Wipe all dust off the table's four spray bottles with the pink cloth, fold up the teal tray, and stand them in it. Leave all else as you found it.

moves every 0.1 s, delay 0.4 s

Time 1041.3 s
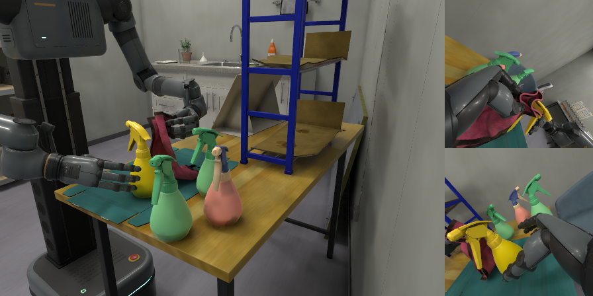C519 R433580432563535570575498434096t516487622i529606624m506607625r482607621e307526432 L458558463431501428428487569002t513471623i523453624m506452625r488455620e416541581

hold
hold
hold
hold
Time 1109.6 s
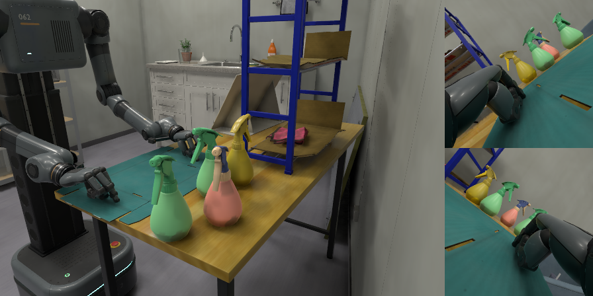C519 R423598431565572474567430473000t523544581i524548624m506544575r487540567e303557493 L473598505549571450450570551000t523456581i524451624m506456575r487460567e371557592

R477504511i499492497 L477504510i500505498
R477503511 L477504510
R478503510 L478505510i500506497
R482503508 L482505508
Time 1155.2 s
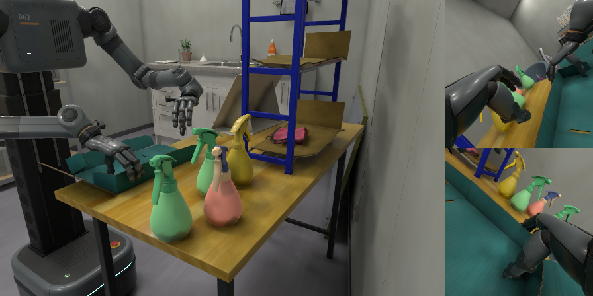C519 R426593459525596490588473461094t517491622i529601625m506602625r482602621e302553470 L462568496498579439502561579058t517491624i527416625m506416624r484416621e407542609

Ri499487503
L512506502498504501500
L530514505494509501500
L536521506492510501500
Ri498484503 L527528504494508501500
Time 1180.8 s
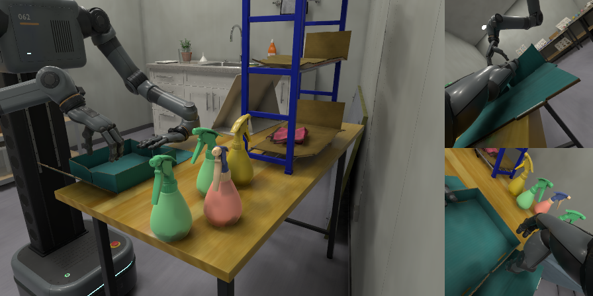C519 R414573452495600504598505482067t517504624i527587625m506589625r484588621e304544452 L435606517469579448542561567027t558397574i533359599m506347602r478357598e401547606

R478502483514479498500t500497500i500499500m500499500 L500504500i500501501r500500497
R478502484514480493500t500498500m500498500 Lt500499500i500501501r500498496
R479502485514481489500 Lr500499498
R480501485513483486500 L500503501t501500500
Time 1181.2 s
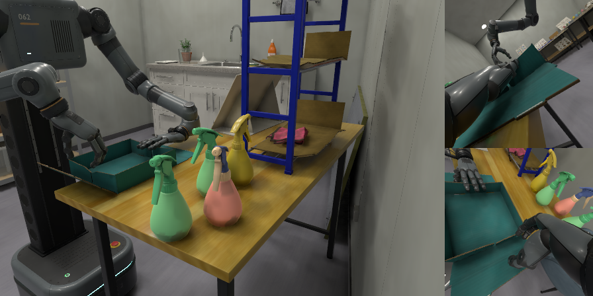C519 R401573444477596517596520519051t517515624i527581625m506583625r484582621e301535441 L435607518468580449541560568028t557397574i533358598m506347602r478358598e401547606

R481502485512485483500 L500504500t500500501r500500501
R481502486511487480500 Lr500500502
R480502486510488478500
R480503486510489475500 L500504501
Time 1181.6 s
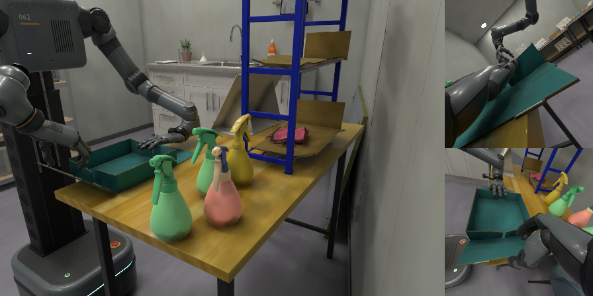C519 R393574439482594528589503546051t517513624i527580625m506581625r484581621e297533440 L435607518468580449541560568028t558396574i533357597m506347602r478356594e401547606

R481503487510491474500 Lr500501502
R483503489509493476500 Lt500500499r500502503
R486505490507494479500 L500505500
R489510493506494481500 Lr500501502
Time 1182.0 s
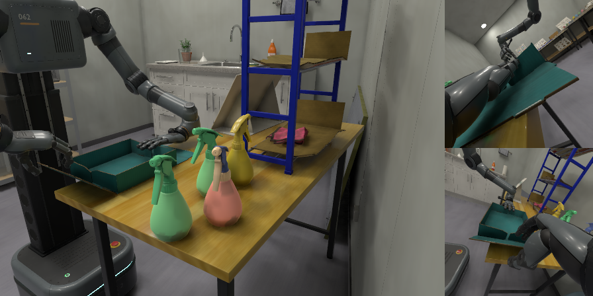C519 R385574433509589544571463561051t517513624i527580625m506581625r484581621e292536444 L435607518468580449541560568028t558397574i533357596m506347602r478355595e401547605

R493518496505495485500 L501504500r500501502
R498529501503497492500 Lr500502503
R503533507501499497500 Li499504504
R508524512
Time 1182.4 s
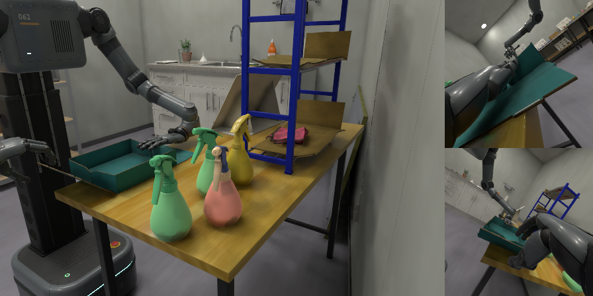C519 R379576429532577556547436561051t517513624i527580625m506581625r484581621e294539447 L435607518468580449542560568029t558397574i533356595m506347602r478355596e401547605

R511511516 Li499503504
R513501519 Li499504505
R515494522 Li499504505
R517491525500500501500 L500505500i499504505
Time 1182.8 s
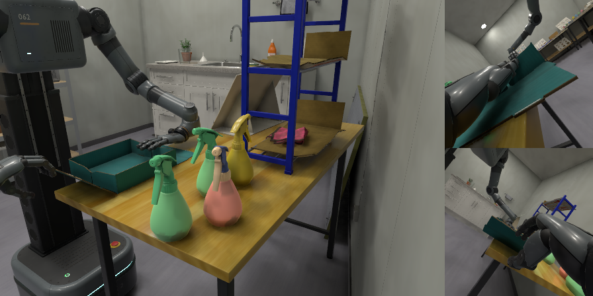C519 R380587432537572559540430559051t517513624i527580625m506581625r484581621e300541449 L435607518468580449542560568028t558397573i533358596m506347602r478355597e401547605

R519490528 Lt497499501
R520489529
R519489526 Lt499499501r500501501
R517493524
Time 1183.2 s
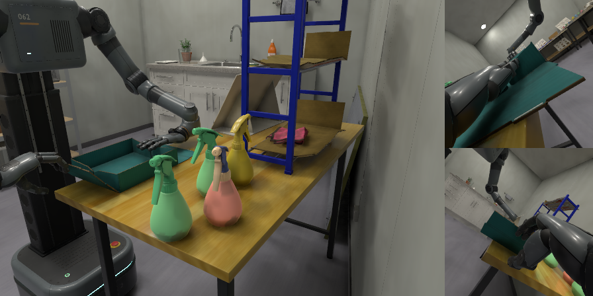C519 R384585438538571559540430559053t517513624i527580625m506583624r484581621e299543451 L435607518468580449542560568029t559397573i533357596m506347602r478356597e401547605

R515496521 L500504500i499505506r500501501
R512499517m500502500e501502503 Lt501500500
R510502514i500501500
R508504512498500501500 Lr500501500
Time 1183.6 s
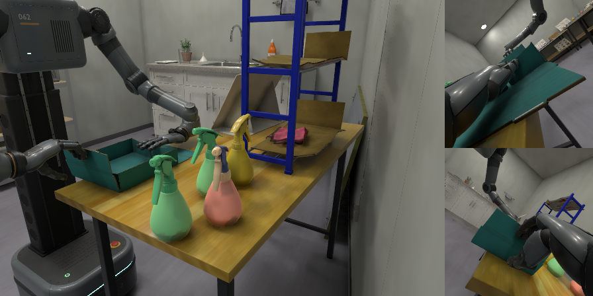C519 R393581452537572559541431560051t517513624i527580625m506580625r484581621e298547457 L435607518468580449542561568029t558397574i533356595m506347602r478356598e401547605

R508506511496500502500i500504500
R507508511495500504500i500505500
R506509510494500505500i501505500
R505509508492499506500i500505500m500502501 Lt498499499r500499500
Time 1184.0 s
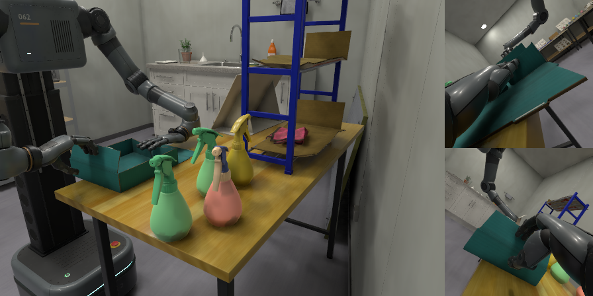C519 R397581457537572559541431560050t517513624i526578625m506580624r484581621e298547458 L435607518468580449542560568029t559397574i533356596m506347602r478356598e401547605

R503510506490499507500i500501500
R503510505488500508500i500499500 Lr500501501
R502509504487500509500i500498500m500503501 Lt498499500r500500501
R501509501487499509500m500502501 Lt497499501
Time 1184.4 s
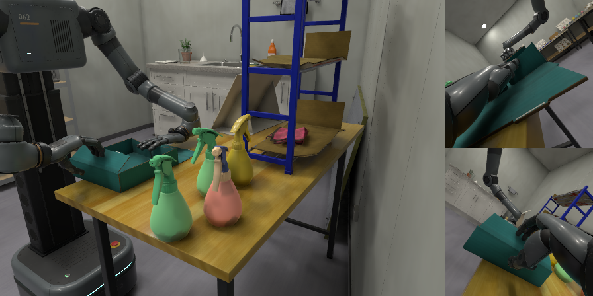C519 R399584461532580551545440566052t517513624i527583624m506580624r484581621e299547458 L435607518468580449541560568029t559397574i533356596m506347602r478357597e401547605

R500509500489499508500
Li499505505r500502502
Rm500499501 Lt499500500i499505505r500503504
R500503499499500501500m500498501 Li499505505r500504504
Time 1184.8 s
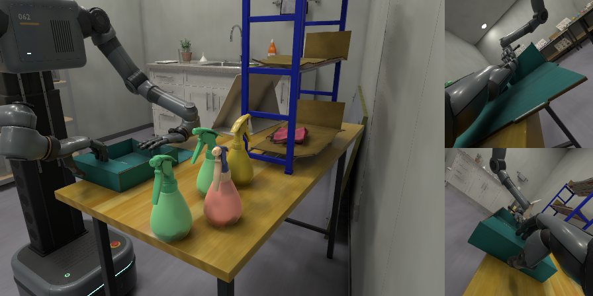C519 R400587462522591536550458575053t517513624i527581624m506583624r484581621e298546456 L435607518468580449542561568028t558397574i533357596m506347602r478354596e401547605

Rm500497500 Lr500502501
Lt498499500r500503502
Rt500501500i500498500m500498499r500498500 Lr500499498
R501506501495500504500t500505500i500495500m500499499r500495500
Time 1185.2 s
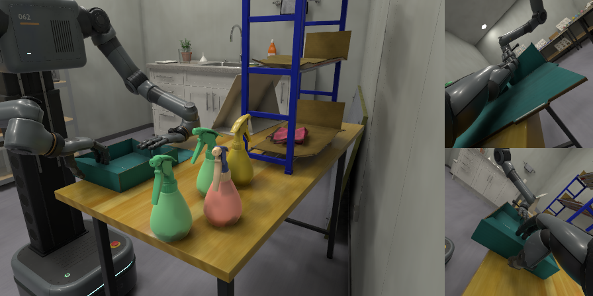C519 R400588462519593532552463577053t517513624i527581624m506584625r484581621e298546455 L435607518468580448542561568027t558397574i533359598m506347602r478355597e401547605

R503512504490500507500 Li499504504
R503514504487499509500t500504500i500501500r500495500 Lt499500500
R500513500487499509500t500504500r500501500
R498511497489500508500t500504500 Lt498500500
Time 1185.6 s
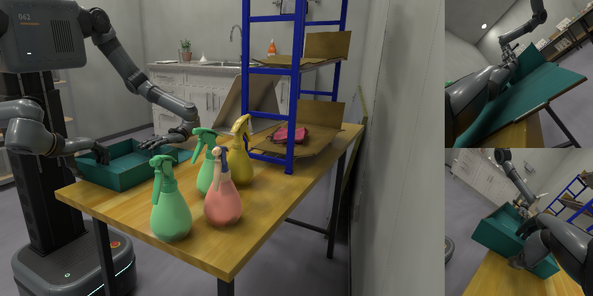C519 R400589463517594529552467578051t517514624i527580624m506583624r485579621e298545455 L435607518468580449541560568027t558397574i533359597m506347602r478356597e401547605

R497510496490500507500t500504500r500501500 Lr500499500
R498508496492500506500t500504499 Lt497499500
R498506497493500506500t500504499r500499500 Lt498499500r500501502
R498505497494500505500t500503500r500499500 Lr500502502
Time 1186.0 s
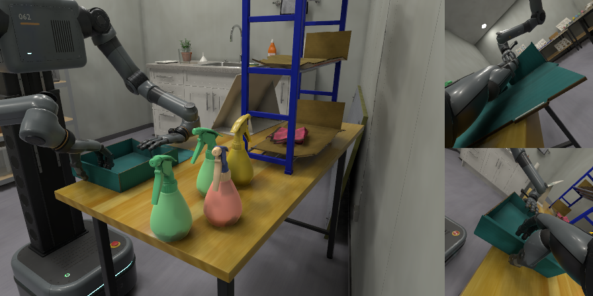C519 R401593463507599514554484583047t517519624i527581624m506582624r485579621e300545453 L435607518468580449541560568027t559397574i533359597m506347602r478356596e401547605

R498505497495500504500r500499500 Lr500501502
R498505497496500503500r500500501 Lt497499500r500502502
R499504497497500503500t500502500r500500501
R499503497497500502500t500503500r500499500 Li499503504r500502502
